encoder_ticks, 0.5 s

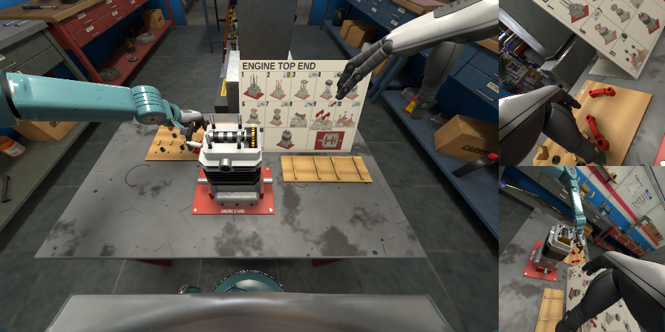R joints 123 67 -79 117 115 -76 -4, 432 -216 329, 0 0 -100, 50 87 0, 96, tips 16 -12 123, 21 105 124, 4 106 126. L joints 114 39 -125 95 64 -34 53, 611 185 62, 0 0 -100, -93 36 0, 62, tips 15 6 125, 15 -100 126, 6 -43 74. Torso joints 214. Base. Head 0 55. Camera 181 0 496, 57 0 -82, 0 -100 0
3452,2812,1148,3383,3360,1187,2001,96,16,-12,123,21,105,124,4,106,126,3341,2496,630,3132,2778,1664,2656,62,15,6,125,15,-100,126,6,-43,74,214,0,0,2048,2049,2673

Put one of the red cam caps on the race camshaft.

3452,2812,1148,3383,3361,1187,2001,96,16,-13,123,21,106,124,4,107,126,3330,2495,632,3127,2765,1669,2662,62,15,6,125,15,-99,126,6,-43,74,214,0,0,2048,2048,2674
